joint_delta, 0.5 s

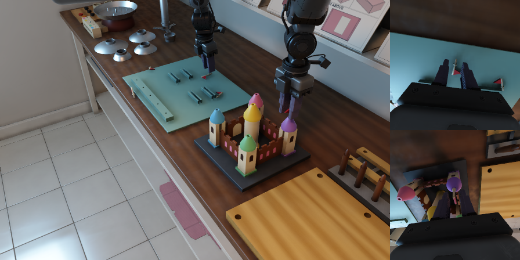R joints 82 8 -124 83 -54 -3 -35, 441 -52 170, -1 0 -100, 37 -93 0, 27. L joints 56 65 -120 85 -22 -13 -55, 321 484 47, 11 3 -99, 30 -95 0, 31. Torso joints 706. Base. Camera 67 -816 748, 11 78 -61, 98 -17 -4

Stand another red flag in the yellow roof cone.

L477456500436504535492500 B500500500
